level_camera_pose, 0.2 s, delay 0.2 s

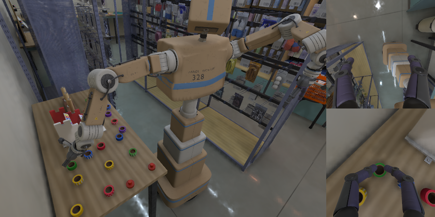R -431 713 498, -56 82 14, 24 0 97, 15, tips 0 -16 146, 0 15 147. L 688 444 694, 0 100 0, -86 0 -50, 126, tips 0 75 146, 0 -74 147. Base. Camera 772, 3 60 80, 100 -5 0
R392678375444582514524500597015t500500500i500500500 L672611424500600500414500450126t500500500i500500500 B500500500

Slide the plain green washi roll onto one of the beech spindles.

R392678375444582514524500597002t500507500i500492500
